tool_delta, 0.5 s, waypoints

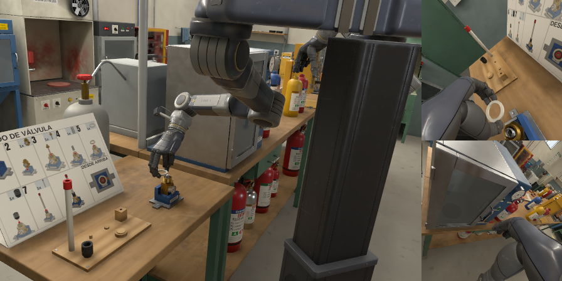R 367 143 1317, 0 100 0, -36 0 93, 96, tips 15 -12 123, 21 106 124, 4 106 125, -13 107 122, -28 104 102. L -127 467 1037, 0 100 -1, 48 1 88, 37, tips 15 -20 124, 24 -72 125, 6 -71 125, -10 -42 57, -22 -41 52. Base. Camera 596, 2 32 95, 100 -8 0

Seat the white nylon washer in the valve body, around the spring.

R500500500500500500500 L504538506499501501485t501492498i499503499m500503500r500500500l501501501 B500500500
